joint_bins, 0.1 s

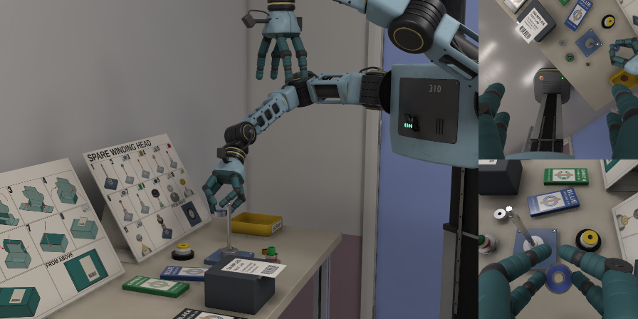R joints 97 79 -119 106 -76 29 -118, 521 -296 120, 49 45 -75, 67 -74 0, 6, tips 19 -14 128, 19 8 126, -19 22 131, -19 -22 131. L joints 129 -16 -103 31 -49 110 -40, 470 -71 458, 0 0 -100, 0 -100 0, 112, tips 19 66 131, 19 -66 131, -19 -66 131, -19 66 131. Torso joints 776. Base. Camera 1129 1090 498, -43 -89 -17, -90 43 -1

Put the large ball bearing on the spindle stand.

133 121 132 133 118 133 147 15 128 128 128 128 128 128 128 128 128 128 128 128 128 128 128 128 128 128 128 255 128 128 128 128 128 128 128 128 128 128 128 128 128 128 128 128
